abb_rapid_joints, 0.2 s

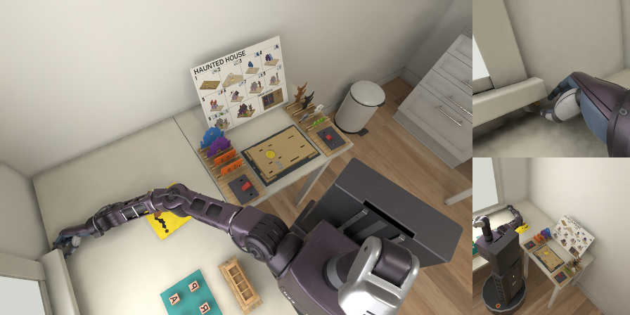R joints 14 67 -26 42 33 22 103, 491 -656 15, 88 21 -43, 37 -87 34, 11, tips 13 23 105, 13 55 105, 5 37 62, -8 34 56, -18 33 51. Torso joints 553. Base. Camera 247 -138 921, -40 -31 -86, -66 75 3
MoveAbsJ [14.1,67.3,-26.1,42.4,32.7,22.4,102.5], vmax, fine, tool0;
g_MoveTo 10.6;
Set_thumb [12.7,22.8,104.7];
Set_index [12.7,55.5,105.1];
Set_middle [5.1,36.5,62.3];
Set_ring [-8.1,33.8,55.9];
Set_little [-18.2,32.8,50.5];
Set_torso [553.0];
Set_base [0.0,0.0,0.0];

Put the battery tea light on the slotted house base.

MoveAbsJ [15.1,66.9,-26.6,41.9,32.2,22.2,102.5], vmax, fine, tool0;
g_MoveTo 10.4;
Set_thumb [12.9,22.7,104.7];
Set_index [12.8,55.6,105.4];
Set_middle [5.0,36.5,62.6];
Set_ring [-8.1,33.9,56.0];
Set_little [-17.3,33.0,50.0];
Set_base [-0.2,0.2,0.0];
